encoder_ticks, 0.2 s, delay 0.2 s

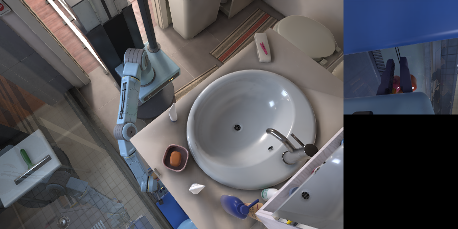R joints 50 94 37 49 -43 40 142, 652 -361 335, 32 11 -94, 2 -99 -11, 13. Torso joints 249. Camera 770 -231 1755, -31 16 -94, 64 77 -8
2613,3114,2473,2601,1554,2508,3660,13,249

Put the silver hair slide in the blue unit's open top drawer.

2624,3094,2474,2630,1558,2500,3661,17,249
